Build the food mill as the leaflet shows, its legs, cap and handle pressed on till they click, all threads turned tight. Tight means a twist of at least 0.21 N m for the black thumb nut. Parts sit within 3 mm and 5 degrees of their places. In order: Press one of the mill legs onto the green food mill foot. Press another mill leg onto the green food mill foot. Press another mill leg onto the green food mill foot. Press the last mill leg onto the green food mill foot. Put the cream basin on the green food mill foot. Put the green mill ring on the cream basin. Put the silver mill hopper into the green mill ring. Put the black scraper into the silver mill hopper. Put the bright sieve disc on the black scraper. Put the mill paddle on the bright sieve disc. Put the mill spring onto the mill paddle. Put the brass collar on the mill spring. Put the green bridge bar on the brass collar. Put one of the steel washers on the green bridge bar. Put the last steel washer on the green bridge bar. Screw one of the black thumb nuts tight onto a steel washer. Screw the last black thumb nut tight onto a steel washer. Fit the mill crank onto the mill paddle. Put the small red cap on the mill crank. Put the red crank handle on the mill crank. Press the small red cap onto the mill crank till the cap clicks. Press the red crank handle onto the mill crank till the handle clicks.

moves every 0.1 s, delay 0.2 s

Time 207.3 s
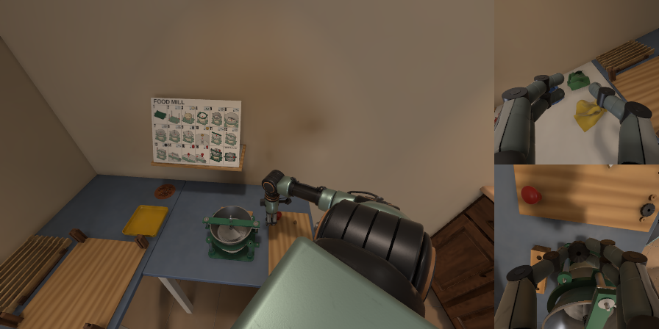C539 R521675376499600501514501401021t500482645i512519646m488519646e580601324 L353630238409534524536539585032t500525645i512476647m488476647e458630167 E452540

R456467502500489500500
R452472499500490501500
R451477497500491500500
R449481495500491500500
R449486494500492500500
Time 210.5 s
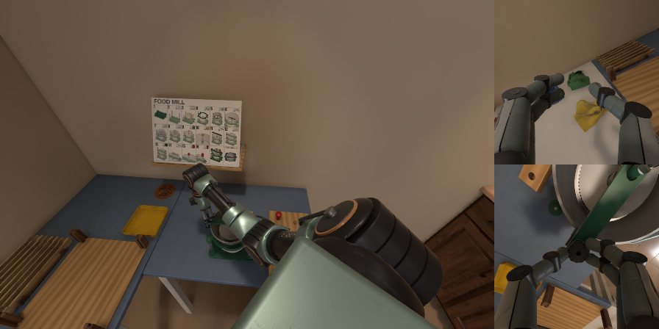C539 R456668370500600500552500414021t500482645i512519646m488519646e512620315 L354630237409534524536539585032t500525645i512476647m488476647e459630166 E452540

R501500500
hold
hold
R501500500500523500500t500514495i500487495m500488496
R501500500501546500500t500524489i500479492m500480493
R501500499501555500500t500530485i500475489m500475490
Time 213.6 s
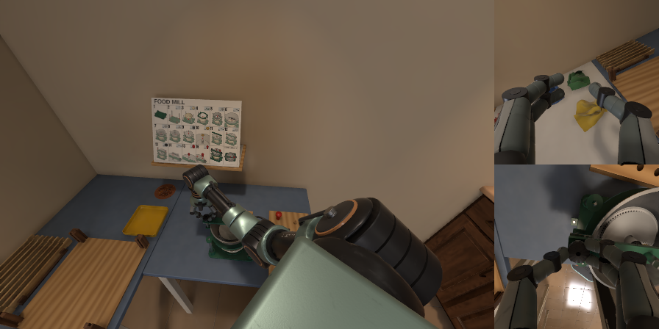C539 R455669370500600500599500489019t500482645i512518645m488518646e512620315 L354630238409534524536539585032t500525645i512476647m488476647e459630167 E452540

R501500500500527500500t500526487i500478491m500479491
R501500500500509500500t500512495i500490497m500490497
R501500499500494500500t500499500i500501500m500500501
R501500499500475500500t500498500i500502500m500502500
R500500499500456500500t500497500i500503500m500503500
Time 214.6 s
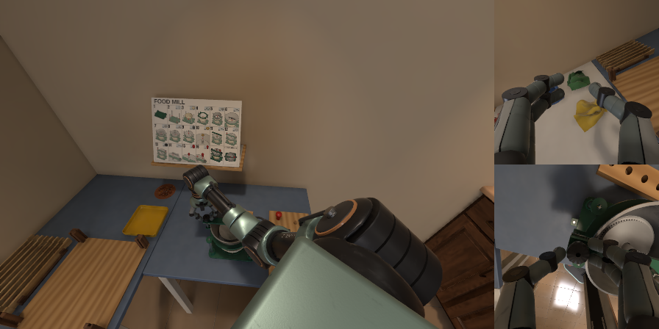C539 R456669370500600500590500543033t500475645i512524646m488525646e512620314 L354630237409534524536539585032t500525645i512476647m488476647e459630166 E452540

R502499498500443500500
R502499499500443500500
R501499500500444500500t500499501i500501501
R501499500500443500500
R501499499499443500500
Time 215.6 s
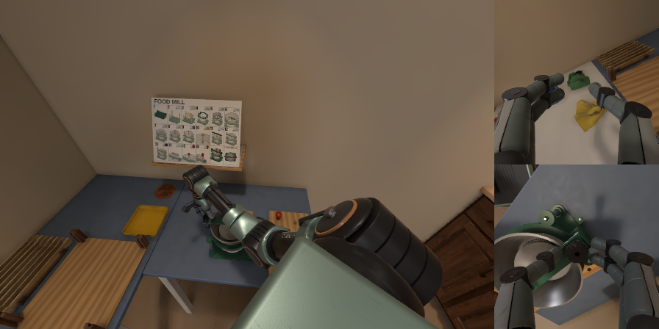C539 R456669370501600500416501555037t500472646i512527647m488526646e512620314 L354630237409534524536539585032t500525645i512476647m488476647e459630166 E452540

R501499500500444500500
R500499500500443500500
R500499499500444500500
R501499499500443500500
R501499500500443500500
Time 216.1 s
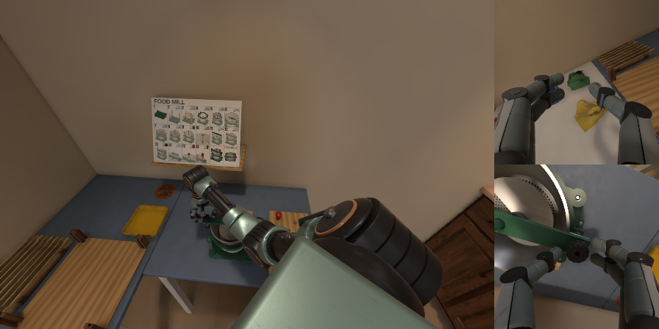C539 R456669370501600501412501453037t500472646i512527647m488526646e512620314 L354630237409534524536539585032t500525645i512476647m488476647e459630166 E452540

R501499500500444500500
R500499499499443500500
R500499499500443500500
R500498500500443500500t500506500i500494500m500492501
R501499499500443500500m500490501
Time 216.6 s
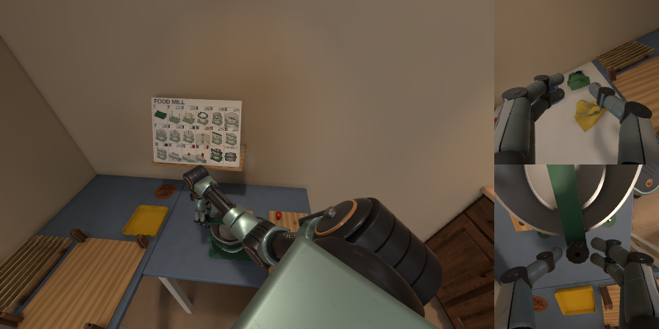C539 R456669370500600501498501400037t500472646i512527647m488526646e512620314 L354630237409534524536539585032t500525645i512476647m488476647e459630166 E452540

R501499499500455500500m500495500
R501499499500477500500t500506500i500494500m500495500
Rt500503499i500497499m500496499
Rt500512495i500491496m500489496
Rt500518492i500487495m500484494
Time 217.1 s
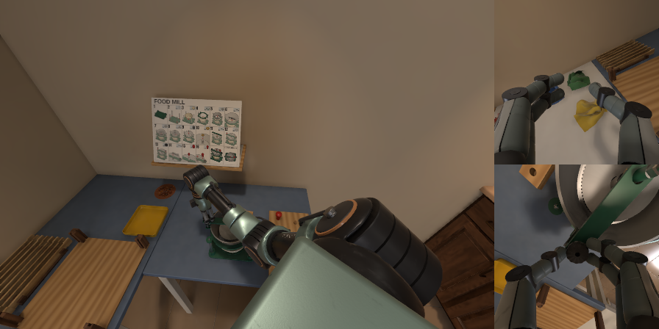C539 R456669370500600500558500418023t500479646i512520647m488519647e512620314 L354630237409534524536539585032t500525645i512476647m488476647e459630166 E452540

R501499499500511500500t500519492i500487495m500483494
R501498499500533500500t500520491i500486495m500482493
R501498499500549500500t500521491i500485495m500481493
R501498499501555500500i500486495
R501498499501557500500t500521490i500485494m500481492
R501498499500557500500t500524488i500483493m500479491
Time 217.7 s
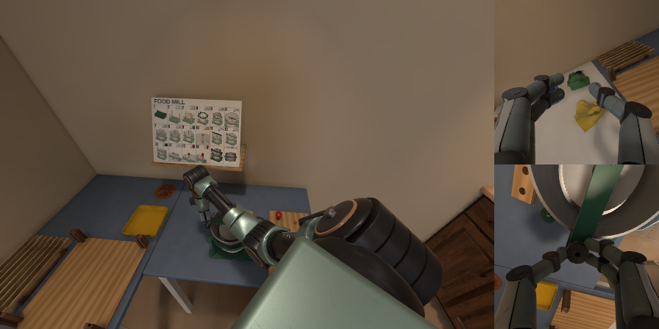C539 R456669370500600500509500400020t500481645i512518646m488518647e512620314 L354630237409534524536539585032t500525645i512476647m488476647e459630166 E452540

R501498499500557500500t500526487i500481493m500477490
R501498499501556500500
R501498499501557500500t500527486i500481492
R501498499500556500500
R500498499500556500500t500526487
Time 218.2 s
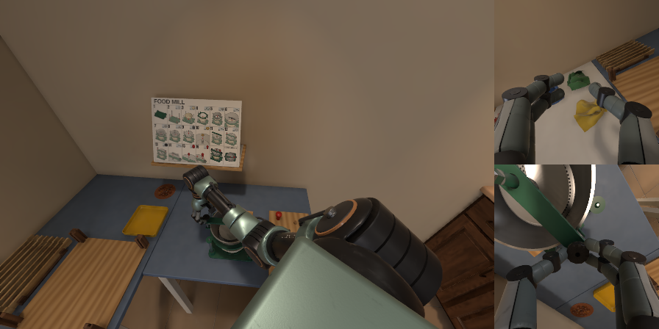C539 R456670370501600501417501444019t500481645i512517646m488517646e512620314 L354630237409534524536539585032t500525645i512476647m488476647e459630166 E452540

R500498499500557500500
R500498499501557500500
R500498499501556500500
R500498499500556500500
R500498500500557500500
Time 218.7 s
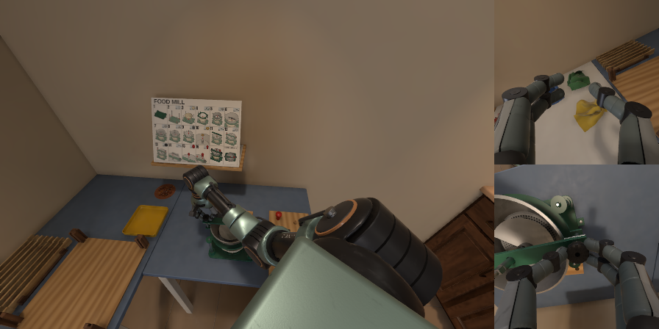C539 R456670370501600500411501545019t500481645i512517646m488517646e512620314 L354630237409534524536539585032t500525645i512476647m488476647e459630166 E452540

R500499500500556500500
R500498500500556500500i500482493
R500498500500556500500
R500499500501556500500
R500499500501556500500
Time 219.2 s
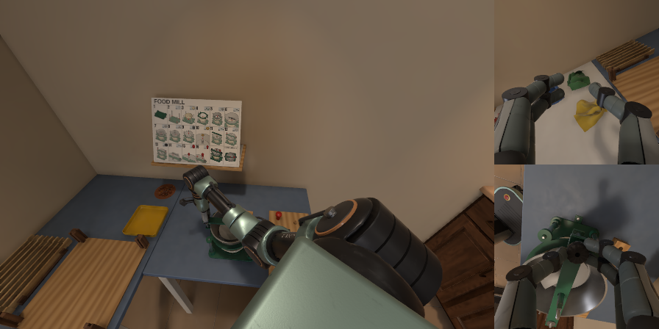C539 R456670370500600499495501600019t500481645i512517646m488517646e512620314 L354630238409534524536539585032t500525645i512476647m488476647e459630167 E452540

R500498500500556500500
R500498500500557500500
R501499500500556500500
R501499500500556500500
R501498500500557500500
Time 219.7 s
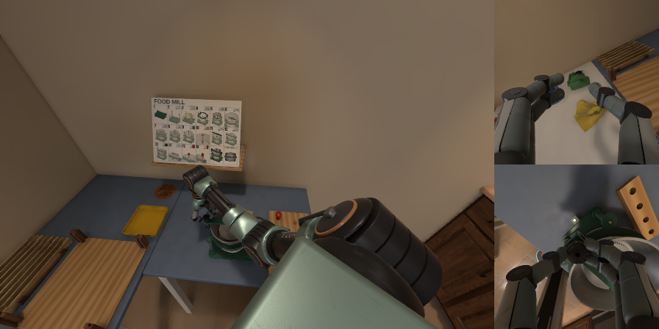C539 R456670369500600499585500553019t500481645i512517646m488517646e512620314 L354630237409534524536539585032t500525645i512476647m488476647e459630166 E452540

R501498500500556500500
R501499500500553500500
R501499500501538500500
R501498500501521500500t500518492i500487495m500484493
R501498500500503500500t500505498i500496499m500495498
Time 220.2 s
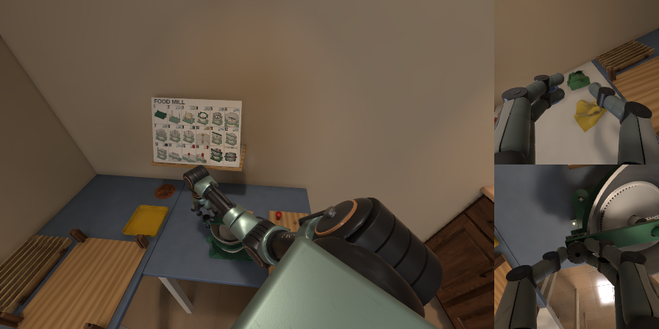C539 R456670370500600500590500457019t500481645i512517646m488517646e512620314 L354630237409534524536539585032t500525645i512476647m488476647e459630166 E452540

R501499500500488500500t500499500i500501500m500501500
R501499499500467500500t500498500i500502500m500502500
R501499499500451500500t500497500i500503500m500503500
R501499499500445500500t500496500i500504500m500505500
R501499499500443500500t500493500i500506500m500507500
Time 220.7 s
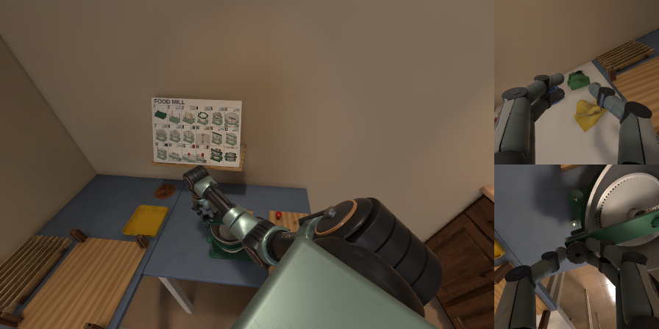C539 R456670370500600500598500479024t500479645i512520646m488520647e512620314 L354630237409534524536539585032t500525645i512476647m488476647e459630167 E452540

R501499498499444500500
R501499498499443500500t500497501m500503500
R501499499500442501500
R501499499500444501500
R502499499500444500500
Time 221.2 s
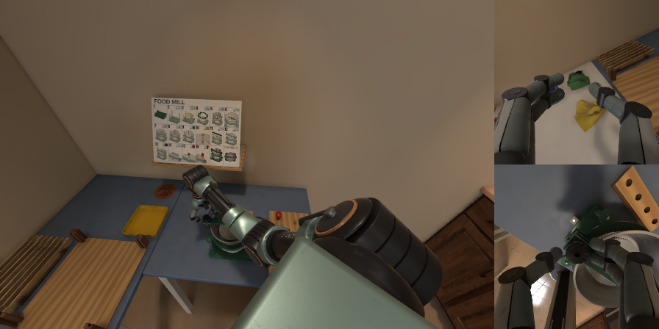C539 R456669370500600499566500575037t500472645i512526646m488527647e512620314 L354630237409534524536539585032t500525645i512476647m488476647e459630166 E452540

R501499499500443500500
R501499499500444500500
R501499499500444500500
R501499499500444500500
R501498500500444500500
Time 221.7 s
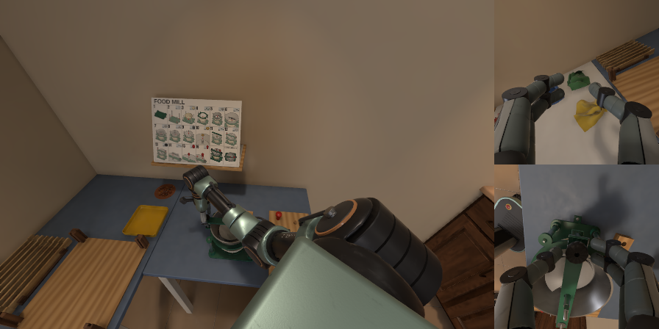C539 R456670370501600500467501594037t500472646i512526646m488527647e512620314 L354630237409534524536539585032t500525645i512476647m488476647e459630166 E452540

R501498500500444500500
R501499500500443500500
R501499500500443500500
R501499500500443500500
R501499500500443500500
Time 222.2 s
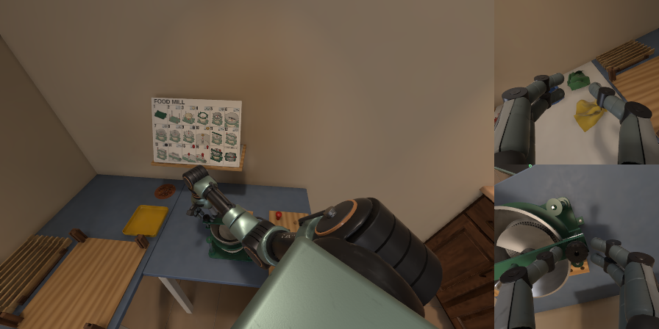C539 R456669370501600500402501517037t500472646i512526646m488527647e512620314 L354630237409534524536539585032t500525645i512476647m488476647e459630166 E452540

R501499499500443500500
R501499499500444500500
R501499499500444500500
R500499500500443500500
R500499500500444500500
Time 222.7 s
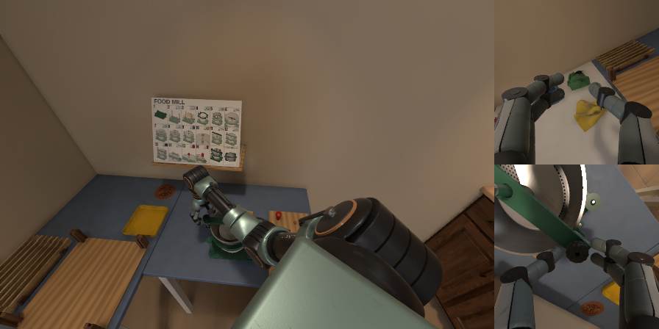C539 R456669370500600501437501422037t500472646i512526646m488527647e513620314 L354630237409534524536539585032t500525645i512476647m488476647e459630166 E452540

R500498499500443500500t500504500i500498501m500496500
R501498499500444500500t500506500i500490501m500495500
R501499499500446500500m500495500
R501499499500464500500t500506500i500494500m500495500
R500499499500485500500t500505500m500495500
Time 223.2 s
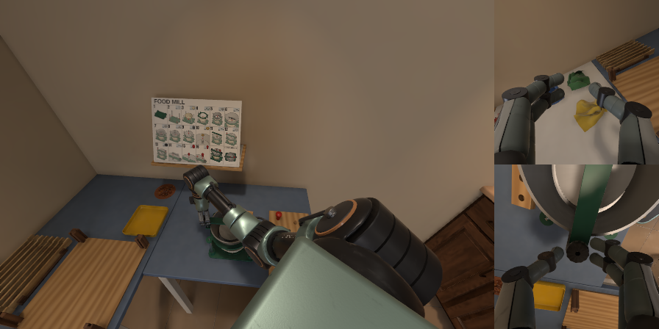C539 R456669370500600500537501407030t500476646i512522647m488523647e513620314 L354630237409534524536539585032t500525645i512476647m488476647e459630166 E452540

Rt500504498i500496498m500498499
Rt500512495i500488496m500492497
R501499499500501500500t500519491i500482493m500486494
R501499499500519500500t500520491i500482493m500485494
R501498499500542500500t500522490i500480492m500484494
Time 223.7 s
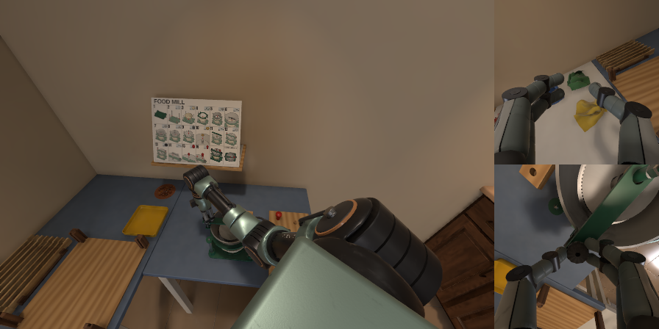C539 R456669370500600500557500418021t500480645i512518647m488519646e512620314 L354630237409534524536539585032t500525645i512476647m488476647e459630166 E452540

R501498499500553500500t500523489i500479492m500483494
R501498499501556500500t500525488i500478491m500482493
R501498499501556500500t500527486i500477490m500480492
R500498499500556500500t500529485i500475489m500479491
R500498499500557500500t500528485i500476489
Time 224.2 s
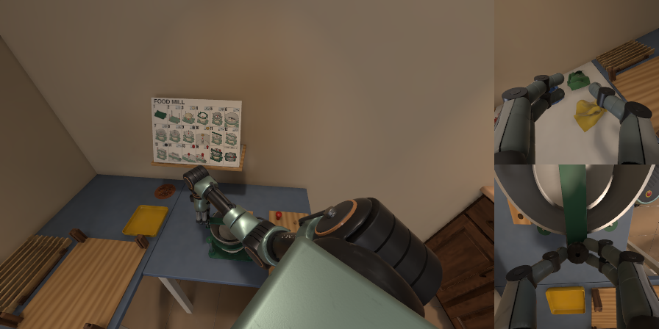C539 R456670370500600501469501405020t500481645i512517646m488518646e512620314 L354630237409534524536539585032t500525645i512476647m488476647e459630166 E452540

R500498499501557500500t500528486m500480492
R500498499501555500500
R500498499500555501500
R500498500500557501500
R500498500501556500500
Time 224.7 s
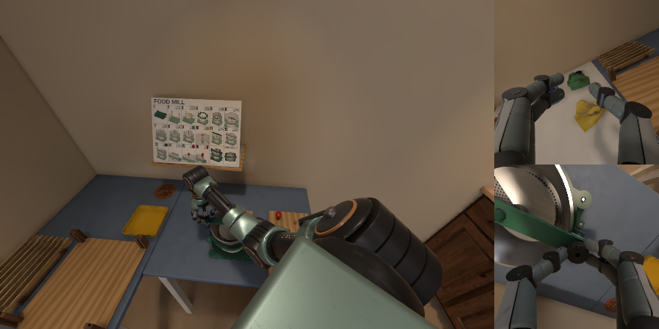C539 R456670370500600500402500482019t500481645i512517646m488518646e512620314 L354630237409534524536539585032t500525645i512476647m488476647e459630166 E452540

R500498500501557499500
R500498500500556500500
R500498500500557500500
R500498500500556500500
R500498500501556500500
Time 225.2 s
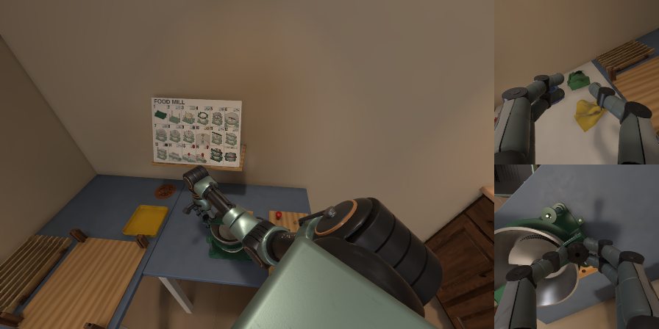C539 R456670369501600499436501576019t500481645i512517646m488518646e512620314 L354630238409534524536539585032t500525645i512476647m488476647e459630167 E452540

R501498500501556500500
R501498500500557500500
R501498501500558500500
R501498500500555500500
R501498500500555500500
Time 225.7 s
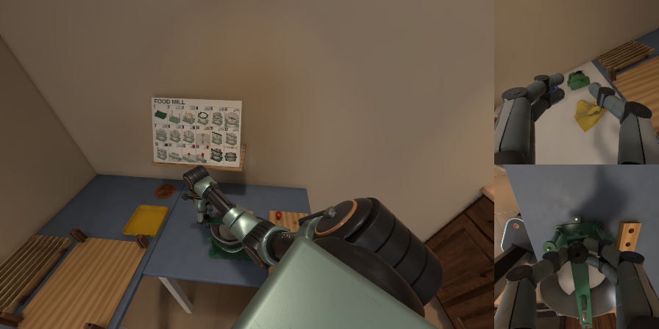C539 R456670369500600499536501593019t500481645i512517646m488518646e512620314 L354630237409534524536539585032t500525645i512476647m488476647e459630166 E452540

R501498500500556500500
R501498500500557500500
R501498500500557500500
R501498500500557500500
R501498500500557500500
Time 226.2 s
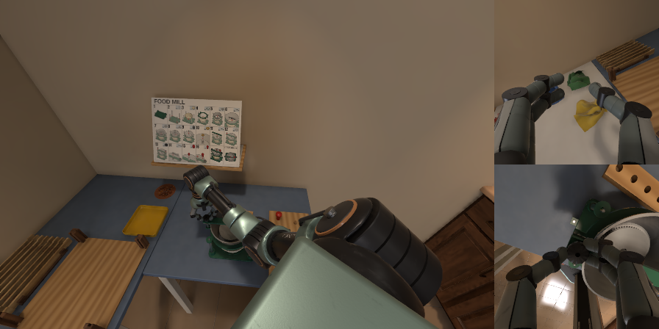C539 R456670370499600499599501516019t500481645i512517646m488518646e513620314 L354630237409534524536539585032t500525645i512476647m488476647e459630166 E452540

R501498499500548500500
R501498499500530500500
Rt500514495i500488496m500490497
R501498499500498500500t500501500i500499500m500499500
R501498499500480500500t500499500i500501500m500501500
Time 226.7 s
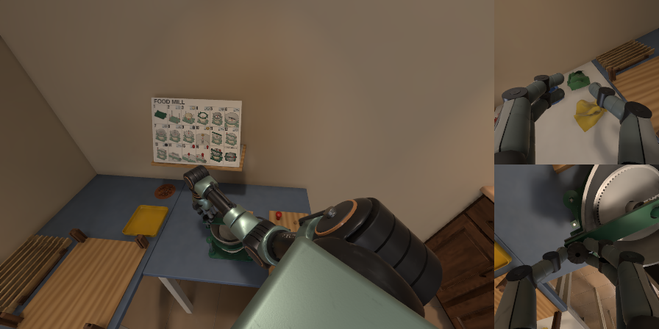C539 R456670370499600500586500448020t500481645i512517646m488518646e513620314 L354630237409534524536539585032t500525645i512476647m488476647e459630166 E452540

R501499499500460500500t500498500i500502500m500503500
R501499499500447500500t500497499i500503499m500504499
R501499499500443500500t500494500i500508500m500506500
R501500498500444500500t500493500m500506500
R501500498500444501500t500496500m500504501
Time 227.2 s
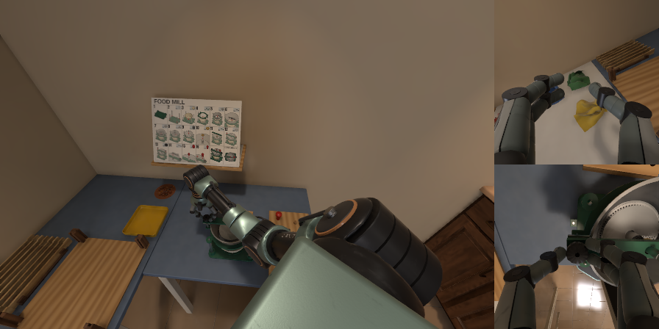C539 R456669370500600500598500519029t500476645i512521646m488522646e512620314 L354630237409534524536539585032t500525645i512476647m488476647e459630166 E452540

R501499499500444501500i500502500
R501498499500444500500
R501499499500445500500
R501499499500443500500t500500501
R502499499500443500500
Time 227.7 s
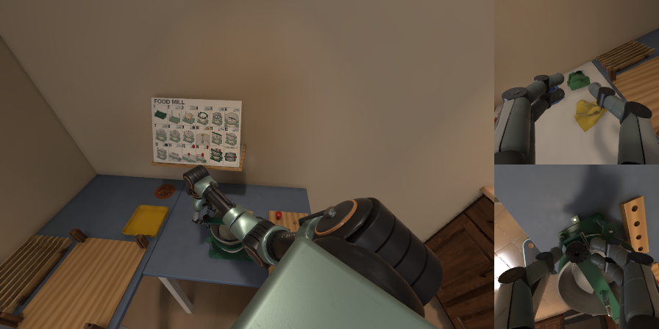C539 R456670370500600499532501595037t500472645i512526647m488527647e512620314 L354630237409534524536539585032t500525645i512476647m488476647e459630166 E452540

R501499499500443500500
R501499500500444500500
R501499500500444500500
R501499499500445500500
R501499499500444500500
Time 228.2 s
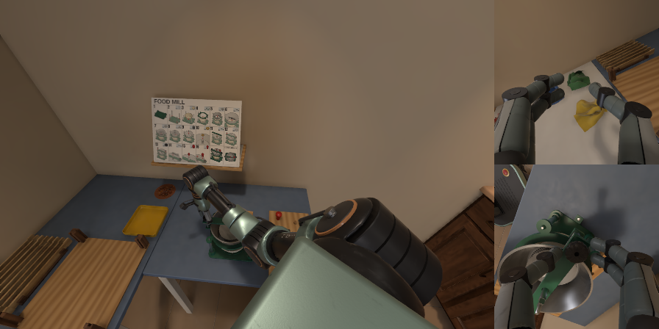C539 R456670370501600500432501573037t500472646i512526647m488527647e512620314 L354630237409534524536539585032t500525645i512476647m488476647e459630166 E452540

R501499500500443500500
R501499500500444500500
R501499500500444500500
R501499499500445500500
R501499499500444500500
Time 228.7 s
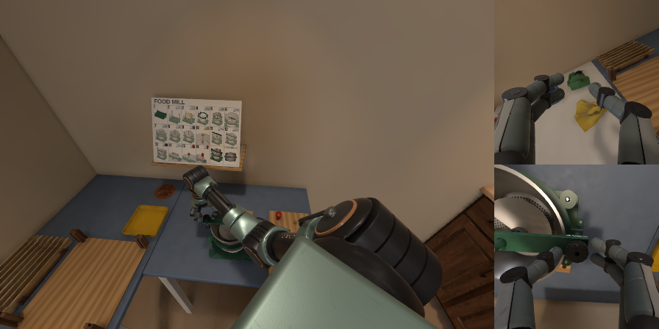C539 R456670370501600501403501477037t500472646i512526647m488527647e512620314 L354630237409534524536539585032t500525645i512476647m488476647e459630166 E452540

R500499500500444500500
R500499500500444500500
R501499499500444500500
R501499499500443500500
R500499499500443500500t500506500i500495500m500493500
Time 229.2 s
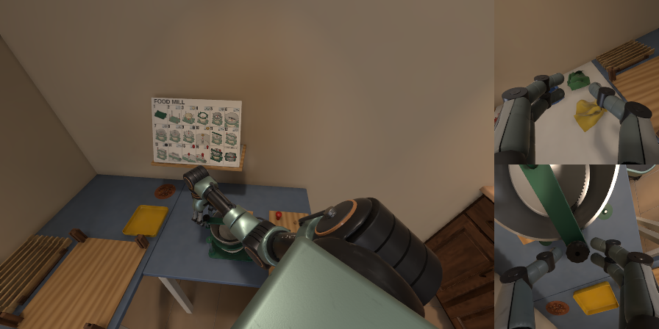C539 R456670370500600501472501404037t500472646i512526647m488527647e513620314 L354630237409534524536539585032t500525645i512476647m488476647e459630166 E452540

R500498499500445500500m500490500
R500498499500452500500t500506500i500495500m500495500
R501499500500471500500t500506500i500495500m500495500
Ri500495500m500499500
Rt500508497i500495498m500494498
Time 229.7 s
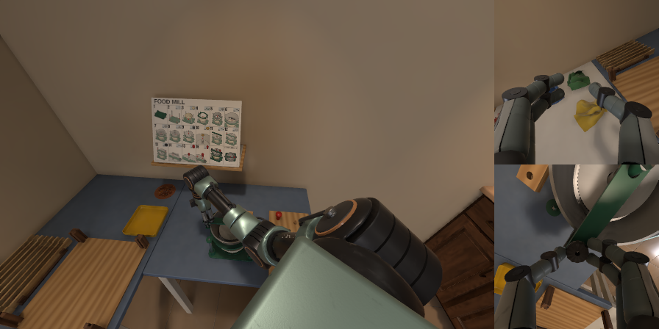C539 R456670370500600500557500418025t500479646i512521647m488520647e512620314 L354630237409534524536539585032t500525645i512476647m488476647e459630166 E452540

R501499499t500516493i500489496m500487495
R501499499500507500500t500518491i500487494m500484494
R501499499500528500500t500517492i500488495
R502498499500547500500t500519492i500486495m500483494
R502498499500555500500t500521491i500485495m500482494
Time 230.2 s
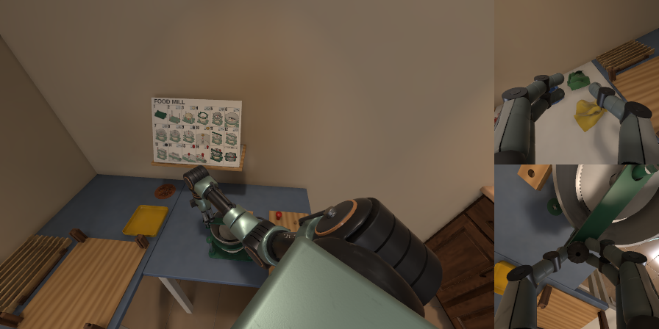C539 R456670370500600500541500409020t500481645i512519646m488518646e513620314 L354630237409534524536539585032t500525645i512476647m488476647e459630166 E452540

R502498499500557500500t500524489i500482493m500480492
R501498499501557500500t500527487i500480492m500477491
R501499499501556500500t500530484i500477491m500474489
R501498499500556500500m500475489
R501498499500556500500t500529485i500479491m500476490
